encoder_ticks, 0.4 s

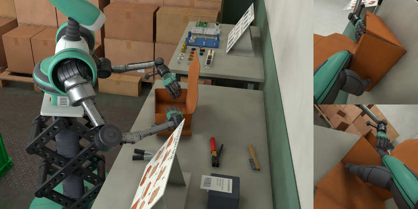R joints 33 39 -35 87 104 -62 -84, 494 -104 10, 16 41 -90, -1 91 41, 83, tips 72 50 106, 28 144 97, 4 153 102, -18 145 97, -40 123 85. L joints 30 28 -14 81 91 -72 -104, 561 152 37, 46 -39 -80, 17 92 -34, 4, tips 13 -36 122, 21 -54 122, 3 -56 125, -12 -59 122, -27 -65 110. Torso joints 236. Base. Camera 158 -1586 993, 15 86 -49, 99 -16 2
2420,2496,1652,3039,3228,1348,1091,83,72,50,106,28,144,97,4,153,102,-18,145,97,-40,123,85,2394,2367,1892,2966,3081,1228,861,4,13,-36,122,21,-54,122,3,-56,125,-12,-59,122,-27,-65,110,236,0,0,2048

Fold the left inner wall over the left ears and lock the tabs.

2417,2496,1652,3041,3226,1352,1086,85,72,48,107,27,143,97,4,154,102,-18,145,97,-40,123,86,2391,2376,1879,2993,3050,1246,878,0,12,-36,122,20,-54,122,3,-55,125,-12,-58,122,-27,-65,111,236,0,0,2048
